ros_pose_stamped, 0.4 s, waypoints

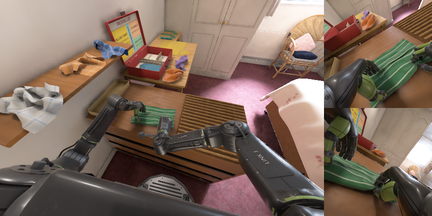R 462 94 714, 48 14 -86, 87 -9 48, 3, tips 15 41 123, 21 57 124, 4 60 125, -12 57 122, -27 58 109. L 479 235 744, -9 -18 -98, -99 11 7, 59, tips 15 -10 125, 21 -84 125, 4 -84 125, -12 -84 122, -27 -86 109. Base. Head 12 50. Camera 97 18 1313, 63 13 -77, 21 -98 0
right_pose: {position: {x: 0.4622, y: 0.0942, z: 0.7136}, orientation: {x: 0.700, y: 0.665, z: 0.232, w: 0.120}}
right_gripper: {position: 0.0027}
right_thumb: {thumb_x: 0.0154, thumb_y: 0.0409, thumb_z: 0.1227}
right_index: {index_x: 0.0209, index_y: 0.0571, index_z: 0.1240}
right_middle: {middle_x: 0.0044, middle_y: 0.0601, middle_z: 0.1250}
right_ring: {ring_x: -0.0120, ring_y: 0.0571, ring_z: 0.1218}
right_little: {little_x: -0.0273, little_y: 0.0576, little_z: 0.1093}
left_pose: {position: {x: 0.4790, y: 0.2354, z: 0.7436}, orientation: {x: 0.667, y: -0.738, z: 0.039, w: 0.094}}
left_gripper: {position: 0.0592}
left_thumb: {thumb_x: 0.0147, thumb_y: -0.0096, thumb_z: 0.1245}
left_index: {index_x: 0.0215, index_y: -0.0838, index_z: 0.1253}
left_middle: {middle_x: 0.0043, middle_y: -0.0838, middle_z: 0.1252}
left_ring: {ring_x: -0.0125, ring_y: -0.0844, ring_z: 0.1219}
left_little: {little_x: -0.0271, little_y: -0.0864, little_z: 0.1090}
base: {forward: 0.0000, left: 0.0000, turn_left: 0.000}
head: {pan: 0.208, tilt: 0.872}

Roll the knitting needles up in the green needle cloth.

right_pose: {position: {x: 0.4589, y: 0.0944, z: 0.7145}, orientation: {x: 0.700, y: 0.665, z: 0.232, w: 0.120}}
right_gripper: {position: 0.0010}
right_thumb: {thumb_x: 0.0154, thumb_y: 0.0410, thumb_z: 0.1223}
right_index: {index_x: 0.0209, index_y: 0.0561, index_z: 0.1239}
right_middle: {middle_x: 0.0044, middle_y: 0.0591, middle_z: 0.1240}
right_ring: {ring_x: -0.0120, ring_y: 0.0563, ring_z: 0.1213}
right_little: {little_x: -0.0273, little_y: 0.0566, little_z: 0.1093}
left_pose: {position: {x: 0.4692, y: 0.2370, z: 0.7391}, orientation: {x: 0.658, y: -0.743, z: 0.122, w: 0.021}}
left_gripper: {position: 0.0582}
left_thumb: {thumb_x: 0.0147, thumb_y: -0.0105, thumb_z: 0.1245}
left_index: {index_x: 0.0214, index_y: -0.0839, index_z: 0.1253}
left_middle: {middle_x: 0.0043, middle_y: -0.0840, middle_z: 0.1252}
left_ring: {ring_x: -0.0124, ring_y: -0.0840, ring_z: 0.1220}
left_little: {little_x: -0.0271, little_y: -0.0857, little_z: 0.1090}
base: {forward: -0.0001, left: 0.0000, turn_left: 0.000}
head: {pan: 0.206, tilt: 0.872}
